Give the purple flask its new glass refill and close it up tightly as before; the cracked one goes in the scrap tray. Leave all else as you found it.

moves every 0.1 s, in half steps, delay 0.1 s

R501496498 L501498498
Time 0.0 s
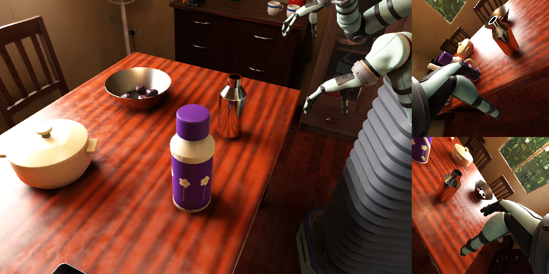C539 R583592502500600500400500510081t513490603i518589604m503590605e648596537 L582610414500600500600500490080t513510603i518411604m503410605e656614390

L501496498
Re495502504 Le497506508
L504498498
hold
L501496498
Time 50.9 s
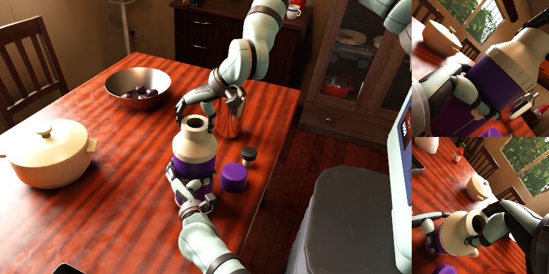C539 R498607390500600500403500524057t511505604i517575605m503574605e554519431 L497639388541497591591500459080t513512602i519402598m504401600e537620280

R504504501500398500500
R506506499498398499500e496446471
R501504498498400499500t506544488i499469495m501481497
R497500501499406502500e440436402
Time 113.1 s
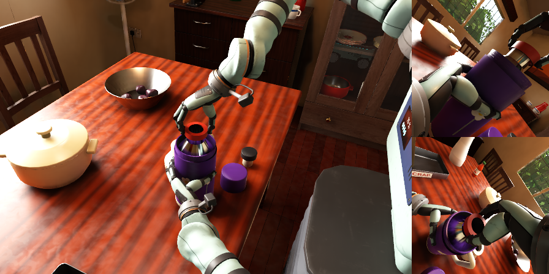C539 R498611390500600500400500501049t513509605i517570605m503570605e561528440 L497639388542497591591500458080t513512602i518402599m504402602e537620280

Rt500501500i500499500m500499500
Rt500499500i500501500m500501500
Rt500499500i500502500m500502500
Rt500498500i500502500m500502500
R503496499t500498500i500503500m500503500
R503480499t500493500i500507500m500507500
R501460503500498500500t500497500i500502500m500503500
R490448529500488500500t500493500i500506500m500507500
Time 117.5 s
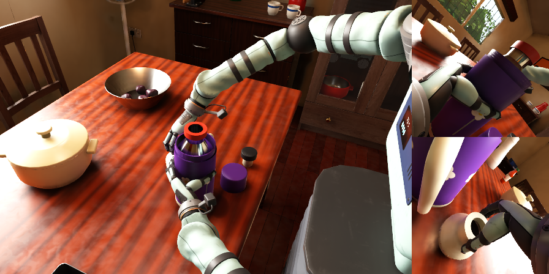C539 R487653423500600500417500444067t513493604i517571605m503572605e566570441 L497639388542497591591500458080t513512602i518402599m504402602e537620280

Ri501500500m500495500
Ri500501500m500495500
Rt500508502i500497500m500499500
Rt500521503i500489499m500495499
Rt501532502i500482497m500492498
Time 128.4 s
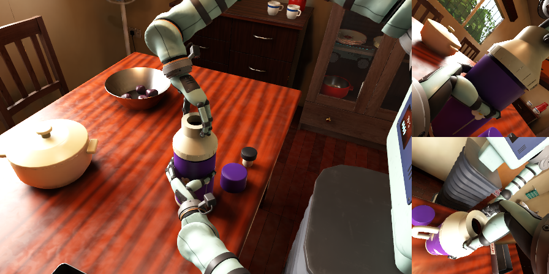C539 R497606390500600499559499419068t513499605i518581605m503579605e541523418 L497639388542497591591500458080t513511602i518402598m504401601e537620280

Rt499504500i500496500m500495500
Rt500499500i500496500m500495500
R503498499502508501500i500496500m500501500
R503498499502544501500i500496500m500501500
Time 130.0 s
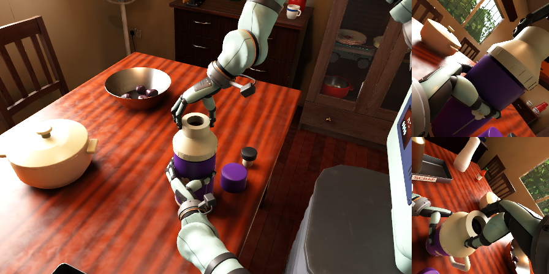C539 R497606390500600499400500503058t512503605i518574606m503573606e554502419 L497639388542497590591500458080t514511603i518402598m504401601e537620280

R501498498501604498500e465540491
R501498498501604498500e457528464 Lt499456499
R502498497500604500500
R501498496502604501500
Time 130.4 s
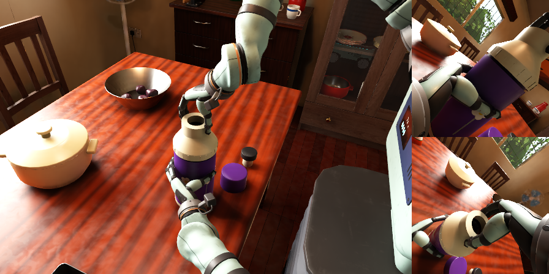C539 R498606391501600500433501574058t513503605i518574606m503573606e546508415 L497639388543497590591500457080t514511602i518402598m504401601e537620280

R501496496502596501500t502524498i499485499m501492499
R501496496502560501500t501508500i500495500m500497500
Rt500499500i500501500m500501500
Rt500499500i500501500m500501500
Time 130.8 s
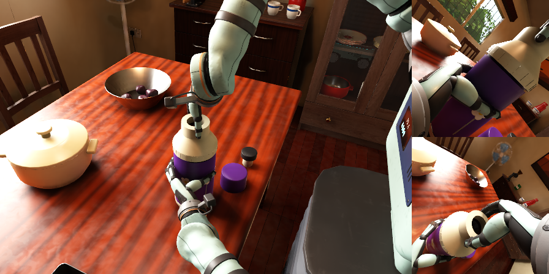C539 R497606390501600500483500598060t512502605i519575605m503574606e539508400 L497639388542497590591500458080t513511602i518402598m504401601e537620280

R503498499500500500500t501498500i500501500m500501500
Rt501498500i500502500m500502500
R501496498t501494500i500506500m500507500
Rt500490499i499512499m500514499
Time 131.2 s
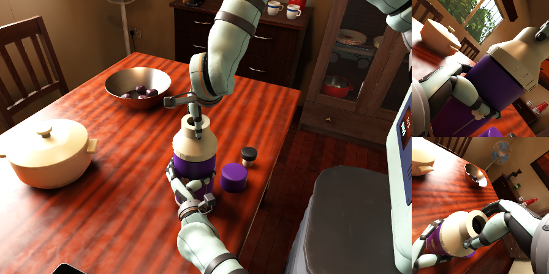C539 R498606390501600500483500599065t513500605i519578605m503577606e539508399 L497639388542497591591500458080t513511602i518402598m504401601e537620280

Rt500492499i499509499m500511499
Rt500496499m500506499
R502498501500494500500
R502498501500456500500m501500500
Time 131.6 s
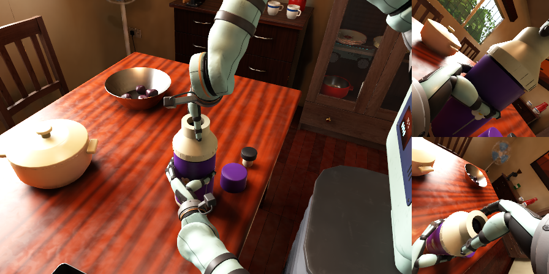C539 R497606390501600500482500598081t513491604i518588605m503589605e539508399 L497639388542497591591500458080t513511602i518402598m504401601e537620280

R503498499500416500500
R503498499500398500500
R503498499497396501500
R503498499497396501500e557518595
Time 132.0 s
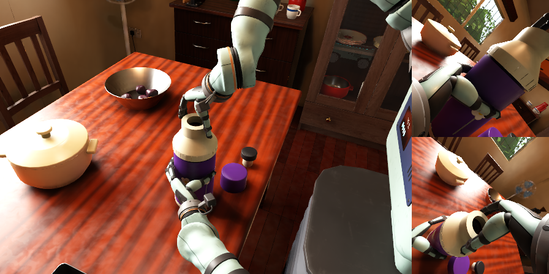C539 R497606390501600501428500570081t513491604i518588605m504589605e544508411 L497639388542497591591500458080t513511602i518402598m504401601e537620280

R502498501499396502500
R503498499500394500500
R503498499500394500500e542500538
R502496501499396502500
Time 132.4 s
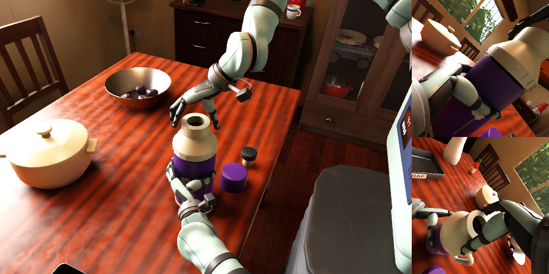C539 R498607390501600501400501497081t513491604i518588605m504589605e556512429 L497639388542497591591500458080t513511602i518402598m504401601e537620280

R500496500499396502500
R498496499500394500500
R499494497500394500500e461490455
R499494497498396499500e468526486
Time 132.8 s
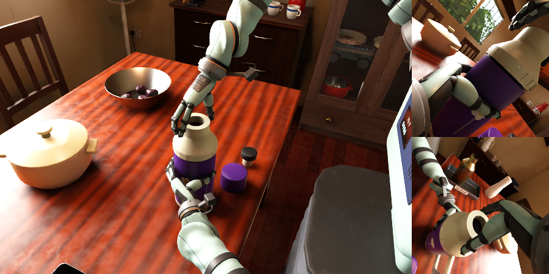C539 R497606390499600501433500426081t513491604i518588605m504589605e556506425 L497639388542497591591500458080t513511602i518402598m504401601e537620280

R503498499499396497500e471554507
R503498502501396498500e474566514
R503500502503396499500t500506501i500495501m500497500e467568502
R503500502501396498500t500508501i500493501m500494500
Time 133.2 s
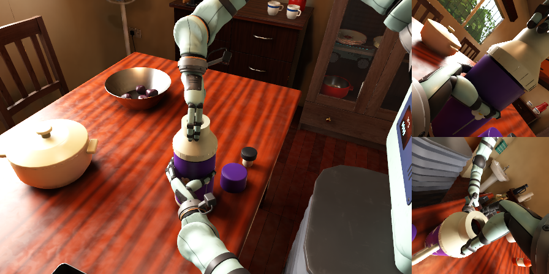C539 R497606390499600500506500400081t513491604i518588605m504589605e550515425 L497639388542497591591500458080t513511602i518402598m504401601e537620280

R503498499501404498500i500493500
R501496496501440498500t500505500i500495500m500494500
Rt500504500i500496500m500494500
Rt500504500i500495500m500494500
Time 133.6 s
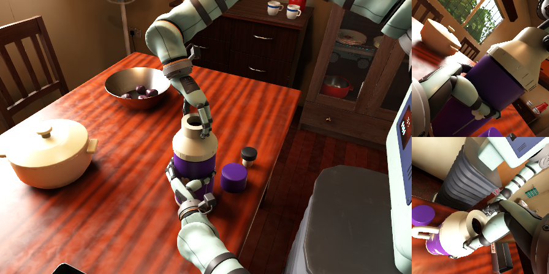C539 R497606390500600500559500419068t513500605i518579605m504582605e542524418 L497639388542497591591500458080t513511602i518402598m504401601e537620280

R504498501500500500500t500504500i500495500m500495500
Rt500504500i500495500m500495500
Rt500499500i500501500m499495500
R501496498t500501500i500499500m499500500
R501496498500508500500t500513500i500491500m500497500
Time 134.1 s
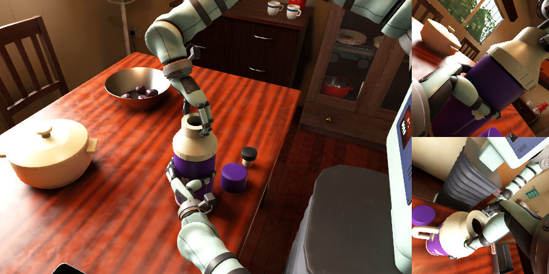C539 R497606390500600500559500419062t513501605i518577605m503575605e541524418 L497639388542497591591500458080t513511603i518402598m504401601e537620280

R501498498502544501500t501526498i500483499m500493499
R503498499502584501500t502533496i499479499m500489499
R503498499499602502500t503531496
R503498499499604502500t504532495i498478498m500489499e551466539
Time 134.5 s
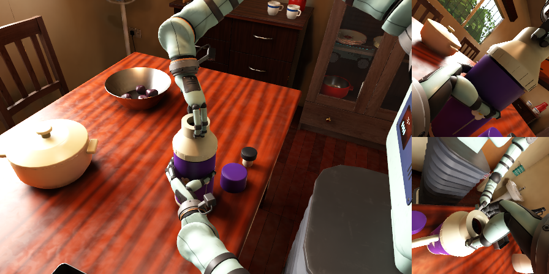C539 R497607390500600501520501402058t511504605i518575605m503575605e546521423 L497639388542497591591500458080t513511602i518402598m504401601e537620280

R503498499499604502500
R501498498499606502500
R501498498500606500500
R502498497500604500500
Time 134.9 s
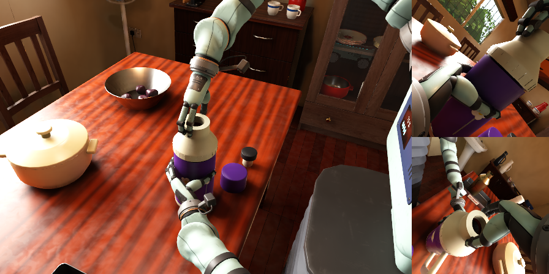C539 R497607390500600500443500418058t512504605i518575605m503574605e556513430 L497639388542497591591500458080t513511602i518402598m504401601e537620280

R499498497500604500500
R499498497500604500500
R499496497501604503500e475486462
R499498497502604501500e474512481
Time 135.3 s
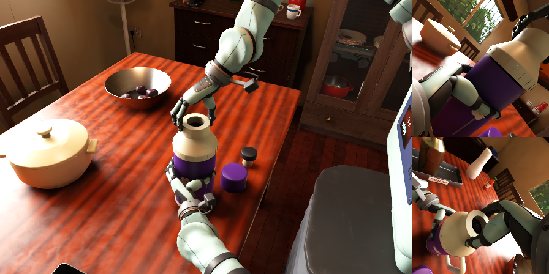C539 R497607390500600500401500483058t511504605i518574605m503574605e555504422 L497639388542497591591500458080t513511603i518402598m504401601e537620280

R501498498500606500500e469532492
R501498498500604500500e463542490
R501498498501604498500e454532465
R502498497501604498500
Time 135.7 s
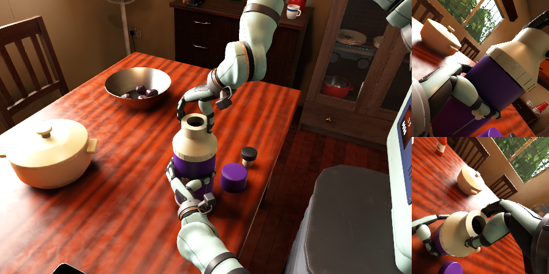C539 R497607391500600499419501559058t512504605i518574605m503574605e549509419 L497639388542497591591500458080t513511602i518402598m504401601e537620280

R501498496502604501500
R501498496502596501500t503525497i499483499m501492499e460490404
R501498496500560500500t501509500i500494500m500497500 Li499525506m501520502
R499498497500522500500t500499500i500501500m500501500e491496470
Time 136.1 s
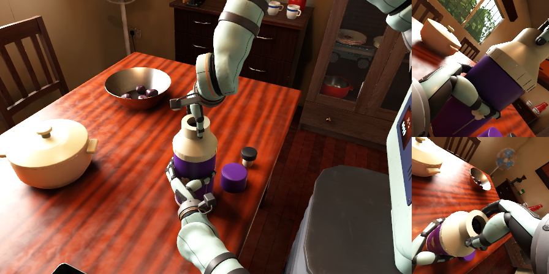C539 R498607390500600500479500598058t512503605i518575605m503574605e540508402 L497639388542497590591500458080t513511602i518402598m504401601e537620280

Rt500499500i500501500m500501500
Rt501498500i500502500m500501500
Rt501498500i500502500m500502500
Rt501495500i500506500m500506500
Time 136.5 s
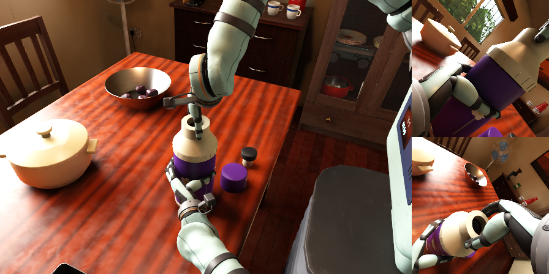C539 R497607390500600500483500599063t512501604i518577605m503576605e539508398 L497639388542497591591500458080t513511602i519402598m504401601e537620280

Rt501491499i499507500m500511500
R503496499t501491499i499507500m501510500
Ri500506499
Rt500498500
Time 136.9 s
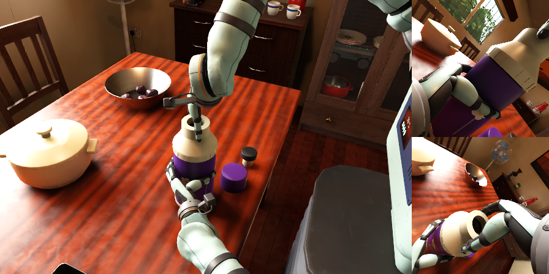C539 R497607390500600500483500599081t513492604i517586605m503587605e539508398 L497639388542497591591500458080t513511602i519402598m504401601e537620280

hold
R503498499500486500500
R503498499500444500500
R502498501500408500500
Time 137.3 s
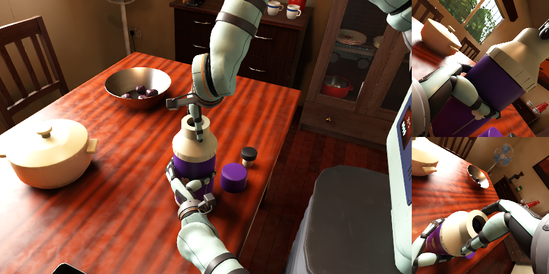C539 R497607390501600500473500596081t513491604i518586605m504588605e539507399 L497639388542497591591500458080t513511602i519402598m504401601e537620280

R504498501500392500500e546524612
R504498501500390500500
R503496502499392502500
R502496501497390501500
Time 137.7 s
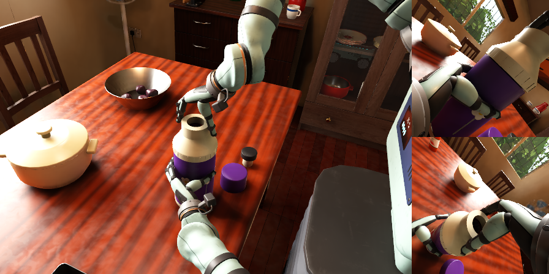C539 R498607390501600501412500547081t513491604i518586605m504588605e548511419 L497639388542497591591500458080t513511602i519402598m504401601e537620280

R503498499500390500500
R503498499500390500500e535488523
R500498500499390502500
R498496499499390502500
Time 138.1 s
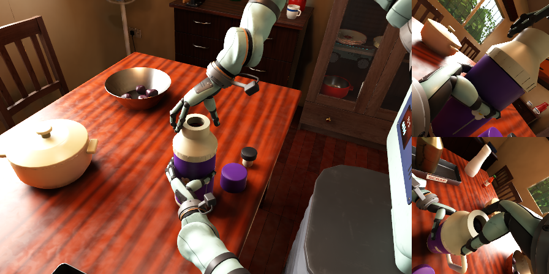C539 R498607390500600501406501467081t513491604i518586605m504588605e559512432 L497639388542497591591500458080t513511602i519402598m504401601e537620280

R498494499499390502500e456470437
R498492499498390499500e460510466
R504496501499390497500e468544498
R506498502501392498500t500502501i500498500m500496500e472564513
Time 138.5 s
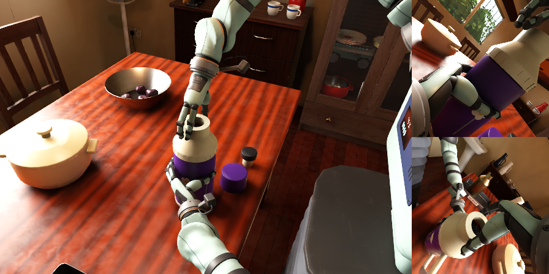C539 R497606389499600499462499407081t513491604i518586605m504588605e553508422 L497639388542497591591500458080t513511602i519402598m504401601e537620280

R503498502503392499500t500503501i500497500m500495500e468572508 Lt500457499m499520503
R501498503503406499500t500505501i500498500m500495500
R502498501501446498500i500501499m500495500
Rt500504500i500506498m500495500
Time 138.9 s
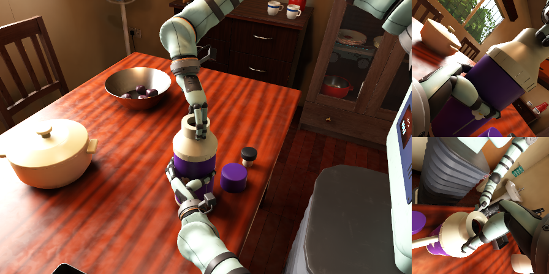C539 R498607390499600500534500406075t513495605i518581607m504583605e546520423 L497639388542497591591500458080t513511602i518402598m504401601e537620280

Rt500504500m500495500
R503498499m500495500
R501498498500500500500t500504500m500495500
Rm500495500
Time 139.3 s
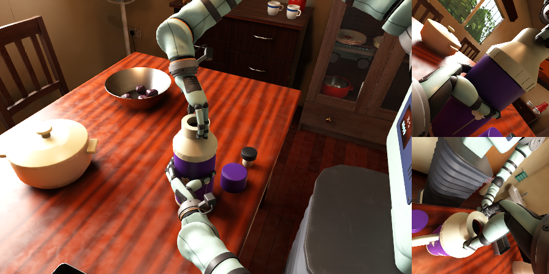C539 R498607390500600500537500407068t513499605i517583606m504577605e545521422 L497639388542497591591500458080t513511603i518402598m504401601e537620280

Rt500503500m499500500
Rt500501500i500502499m500499500
Rt500520500i500490502m500493499
Rt502537495i500479502m500487498
R502496497t503545490i499474501m500483497
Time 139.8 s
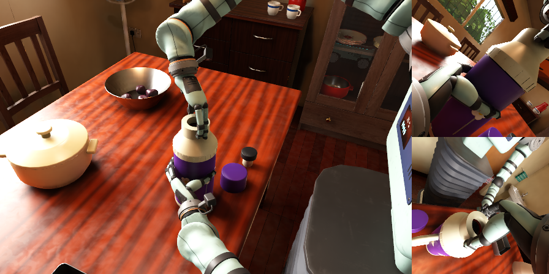C539 R498607390500600500537500407063t513502605i517581607m504575605e545521421 L497639388542497591591500458080t513511602i518402598m504401601e537620280

hold
Rt503546488
R501496498
hold
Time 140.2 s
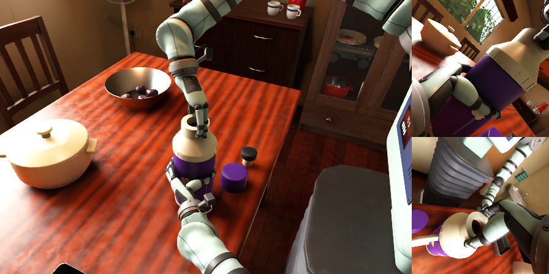C539 R498607390500600500537500407060t513502605i518576608m503573605e545521421 L497639388542497591591500458080t513511603i518402598m504401601e537620280

R501496498500502500500
R501496498500528500500
R501498498500564500500
R501498498499586502500
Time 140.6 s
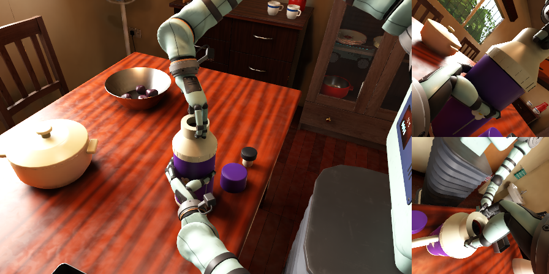C539 R498607390500600500529500404060t512502605i518576608m503573605e546520423 L497639388542497591591500458080t513511603i518402598m504401601e537620280

R503498499499592502500
R502498501500592500500
R501500498500592500500
R501500498500592500500
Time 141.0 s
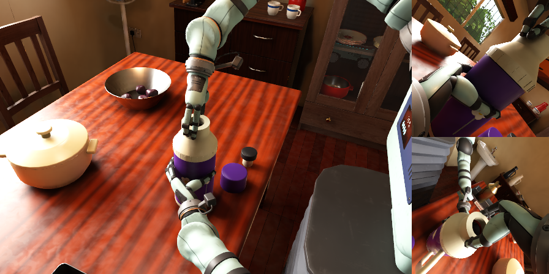C539 R498607390500600500463500407060t512502605i518576608m503573605e555514429 L497639388542497591591500458080t513511603i518401598m504401601e537620280

R503500499500592500500
R502500501500580500500
R503500499500562500500t506546489
R503502499502554501500
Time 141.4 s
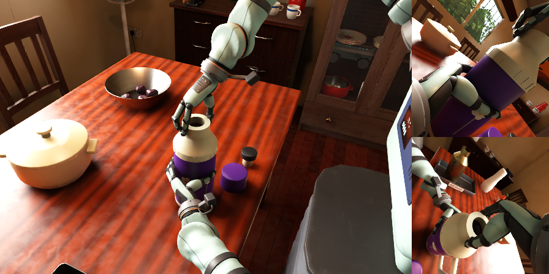C539 R498607390500600500413500450060t511502605i518576608m503573605e557506426 L498639388542497590591500458080t513511603i518402598m504401601e537620280

R503502499502552501500
R503502499500550500500
R504504498500550500500e487510494
R504504498500550500500e489520505
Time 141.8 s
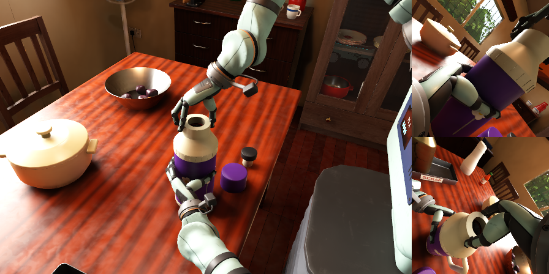C539 R498607390500600500401500488060t512502605i518576608m503573605e554504421 L498639388543497590591500457080t513511603i519402598m504401601e537620280

R504504501500552500500e487526506
R504506501500552500500e483528503
R504506501500552500500t510546489e480532501 L499498497
R504506498500542500500e481528499
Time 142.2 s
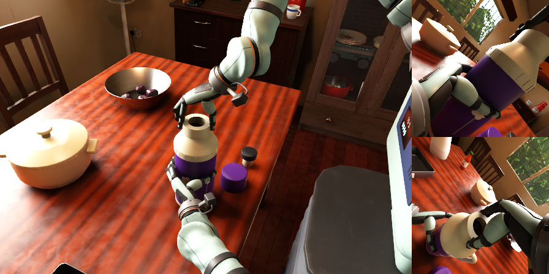C539 R498607390500600500403500526060t507503604i519576608m504574605e552508422 L498639388543497590590500457080t513511603i519402598m504401601e537620280

R503506499500530500500t514546489i496479499m499483497e486522500
R504506501499522497500t516546489i496479499
R504506501498520499500
R504506501500522500500t518546488i496479499
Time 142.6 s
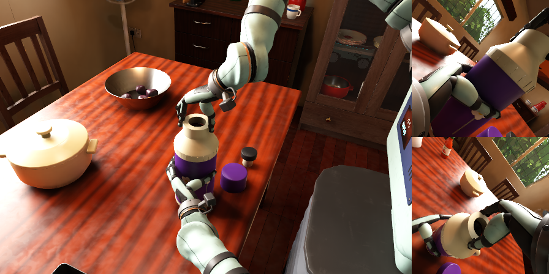C539 R498607390500600501412500547059t505503604i520576608m505574605e550511422 L498639388544497590590500456080t513511603i519402598m504401601e536620280

R506506499500522500500
R501498498500494500500 L501498498500500500500t501458500i498526507
Rt521546488i495479499
hold
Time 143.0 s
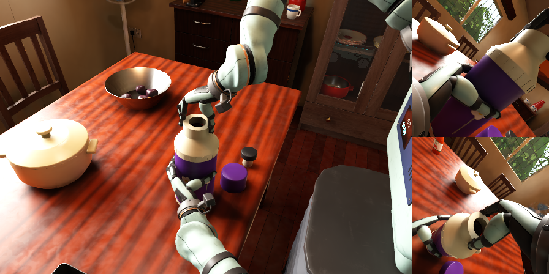C539 R498607390499600501414499550060t507503604i519576608m504574605e549511421 L498639388546497589589501454080t513511603i518402598m504401601e535619280

R503498499
hold
Rt511530497i498488501m500490499
Rt502505500i499498500m500498500
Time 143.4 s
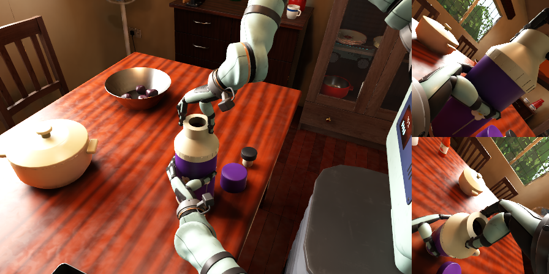C539 R498607390500600501412499548060t510502605i518576608m504574605e549511422 L498639388546497589589501454080t513512602i518402599m504402601e535619280

Rt500499500i500501500m500501500
Rt501499500i500502500m500501500
Rt501499501i500503500m500502500
Rt501499500i500503499m500502500
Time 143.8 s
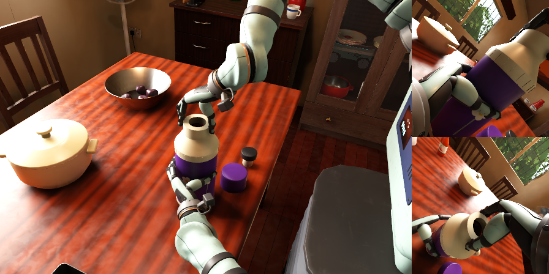C539 R498607390500600501413499549064t508500604i519577608m504575605e549511421 L498639388545497589589501455080t513512602i518402599m504402601e536620280

R503488499t502492499i499512495m500511499
R501468498t503492499i499515494m499513500
R508450506500498500500t503495500i499511496m499507500
R532442524500492500500m499502500
